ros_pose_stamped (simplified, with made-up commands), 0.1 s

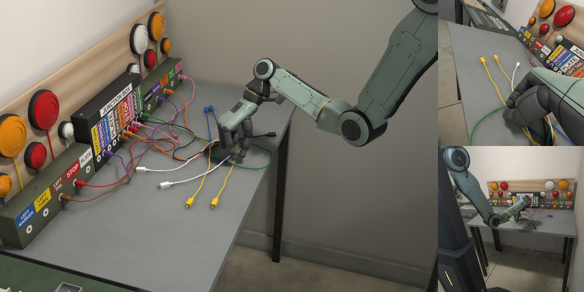R 551 -94 42, -12 14 -98, 74 68 0, 2, tips 19 40 149, 22 69 151, 8 53 88, -13 49 79. Base. Camera 141 1116 880, 31 -79 -54, -93 -35 -1
pose: {position: {x: 0.5507, y: -0.0943, z: 0.0417}, orientation: {x: -0.401, y: -0.912, z: -0.038, w: 0.083}}
gripper: {position: 0.0017}
thumb: {thumb_x: 0.0191, thumb_y: 0.0401, thumb_z: 0.1487}
index: {index_x: 0.0220, index_y: 0.0692, index_z: 0.1515}
middle: {middle_x: 0.0081, middle_y: 0.0526, middle_z: 0.0883}
ring: {ring_x: -0.0135, ring_y: 0.0488, ring_z: 0.0787}
base: {forward: 0.0000, left: 0.0000, turn_left: 0.000}

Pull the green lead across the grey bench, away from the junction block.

pose: {position: {x: 0.5320, y: -0.1001, z: 0.0425}, orientation: {x: -0.468, y: -0.879, z: -0.046, w: 0.085}}
gripper: {position: 0.0079}
thumb: {thumb_x: 0.0196, thumb_y: 0.0370, thumb_z: 0.1488}
index: {index_x: 0.0209, index_y: 0.0756, index_z: 0.1507}
middle: {middle_x: 0.0081, middle_y: 0.0528, middle_z: 0.0886}
ring: {ring_x: -0.0135, ring_y: 0.0489, ring_z: 0.0790}
base: {forward: -0.0001, left: 0.0000, turn_left: 0.000}
